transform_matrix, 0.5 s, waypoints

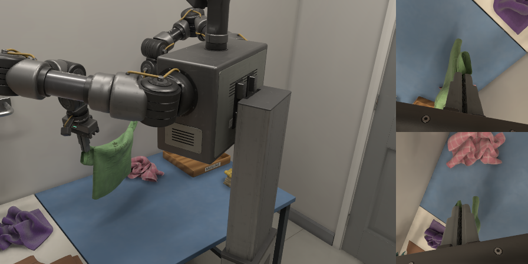R 494 -208 1142, 27 12 -96, -87 -39 -29, 3. L 462 131 1141, 9 -22 -97, 99 7 8, 3. Base. Camera -439 985 1755, 44 -80 -41, -87 -49 4
right matrix: 0.410 -0.872 0.268 0.494 -0.912 -0.393 0.118 -0.208 0.002 -0.293 -0.956 1.142; gripper: 0.003
left matrix: -0.052 0.994 0.094 0.462 0.973 0.072 -0.218 0.131 -0.224 0.080 -0.971 1.141; gripper: 0.003
base: 0.000 0.000 0.000

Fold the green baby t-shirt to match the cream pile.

right matrix: 0.405 -0.872 0.274 0.495 -0.914 -0.390 0.112 -0.219 0.009 -0.295 -0.955 1.143
left matrix: -0.052 0.994 0.094 0.462 0.973 0.072 -0.218 0.141 -0.224 0.080 -0.971 1.142; gripper: 0.001
